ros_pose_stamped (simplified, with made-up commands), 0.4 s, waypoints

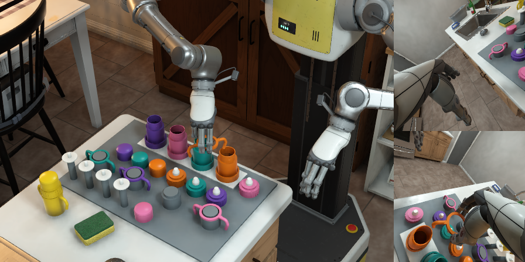R 609 8 179, 1 -1 -100, 84 54 0, 53, tips 12 12 134, 26 82 136, 7 82 135, -11 45 61. L 552 333 183, 0 0 -100, -100 -1 0, 104, tips 9 10 133, 25 -112 135, 7 -113 135, -11 -113 131. Base. Camera 1700 908 1366, -59 -51 -63, -63 77 -3
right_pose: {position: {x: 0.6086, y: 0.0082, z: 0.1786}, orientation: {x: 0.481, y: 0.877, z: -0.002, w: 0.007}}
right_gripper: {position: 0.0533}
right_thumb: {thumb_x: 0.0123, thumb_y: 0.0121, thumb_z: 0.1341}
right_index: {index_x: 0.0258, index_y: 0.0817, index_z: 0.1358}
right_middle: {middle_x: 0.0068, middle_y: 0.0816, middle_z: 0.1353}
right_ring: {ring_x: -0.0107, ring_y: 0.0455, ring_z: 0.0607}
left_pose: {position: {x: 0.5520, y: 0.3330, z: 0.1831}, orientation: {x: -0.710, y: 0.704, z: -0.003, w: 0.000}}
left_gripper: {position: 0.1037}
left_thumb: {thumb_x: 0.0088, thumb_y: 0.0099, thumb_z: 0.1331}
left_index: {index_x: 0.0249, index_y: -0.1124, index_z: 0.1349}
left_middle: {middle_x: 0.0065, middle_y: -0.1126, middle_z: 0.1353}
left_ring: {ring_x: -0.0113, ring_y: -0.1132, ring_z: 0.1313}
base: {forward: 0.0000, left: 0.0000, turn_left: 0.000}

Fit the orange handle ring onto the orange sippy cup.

right_pose: {position: {x: 0.5472, y: 0.0285, z: 0.1625}, orientation: {x: 0.240, y: 0.971, z: 0.002, w: 0.001}}
right_gripper: {position: 0.0387}
right_thumb: {thumb_x: 0.0134, thumb_y: 0.0307, thumb_z: 0.1321}
right_index: {index_x: 0.0246, index_y: 0.0719, index_z: 0.1344}
right_middle: {middle_x: 0.0067, middle_y: 0.0718, middle_z: 0.1330}
right_ring: {ring_x: -0.0107, ring_y: 0.0464, ring_z: 0.0603}
left_pose: {position: {x: 0.5524, y: 0.3334, z: 0.1827}, orientation: {x: -0.707, y: 0.707, z: 0.001, w: 0.000}}
base: {forward: -0.0002, left: -0.0004, turn_left: 0.000}
